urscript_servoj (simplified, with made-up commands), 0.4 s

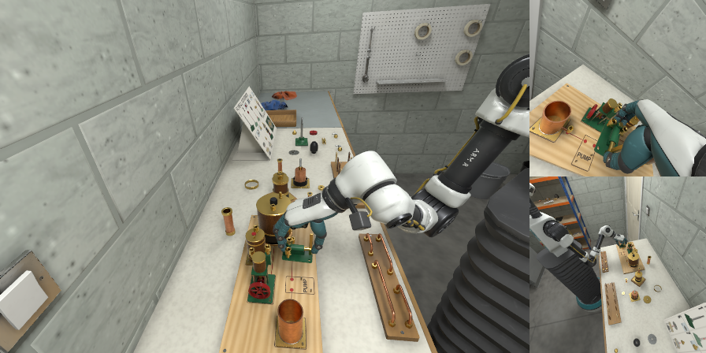R joints 10 12 119 -17 -97 38, 433 -357 153, 6 -7 -100, 72 -69 9, 51, tips 15 12 125, 24 79 125, 6 79 125, -10 43 56, -22 42 51. Torso joints 450. Base. Camera 701 -40 592, -44 -73 -52, -84 54 -6
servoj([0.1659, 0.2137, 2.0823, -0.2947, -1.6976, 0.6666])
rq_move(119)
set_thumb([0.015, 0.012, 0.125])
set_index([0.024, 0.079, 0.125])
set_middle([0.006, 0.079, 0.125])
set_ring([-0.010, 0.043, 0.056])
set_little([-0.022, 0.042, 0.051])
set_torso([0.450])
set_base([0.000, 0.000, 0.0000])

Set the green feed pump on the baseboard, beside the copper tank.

servoj([0.0266, 0.1929, 1.9710, -0.2777, -1.4294, 0.6870])
rq_move(157)
set_thumb([0.017, 0.037, 0.120])
set_index([0.024, 0.067, 0.123])
set_middle([0.006, 0.066, 0.122])
set_ring([-0.011, 0.042, 0.056])
set_little([-0.021, 0.041, 0.052])
set_base([0.000, 0.000, 0.0001])
